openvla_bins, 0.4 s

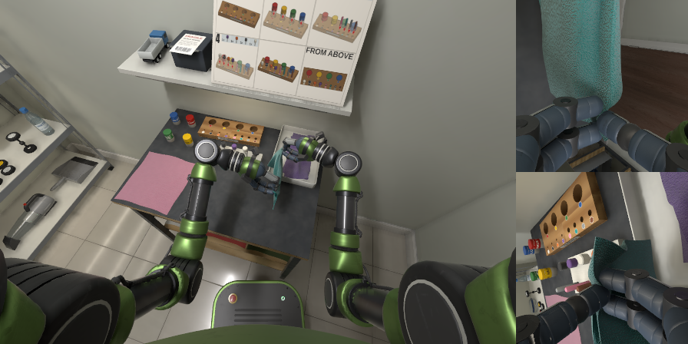R 101 -83 791, -54 -8 84, 60 66 45, 0, tips 0 -3 141, 12 7 145, -12 7 144. L 50 54 702, 64 55 54, 72 -18 -67, 0, tips 0 5 141, 12 -8 145, -12 -6 144. Base. Head 0 57. Camera 787, 0 -54 -84

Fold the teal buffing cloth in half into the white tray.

131 103 145 131 126 129 0 128 128 128 128 128 128 128 128 128 132 104 144 127 136 121 0 128 128 128 128 128 128 128 128 128 128 128 128 128 128
